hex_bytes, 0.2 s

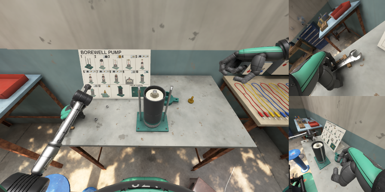R 290 244 305, -45 84 -30, -57 -1 82, 11, tips 18 28 106, 18 65 108, 7 43 74, -10 40 66, -22 40 59. L -389 554 338, -7 100 -1, 100 7 2, 17, tips 17 -24 107, 17 -69 108, 6 -43 74, -10 -40 66, -21 -39 60. Base. Head 0 45. Camera 556, 0 74 68, 100 0 0

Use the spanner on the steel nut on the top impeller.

800800800800800800E37800800800800800800800800800800800800800800800800800800800800800F3980378A7F780B86A803800800800800800800800800800800800800800800
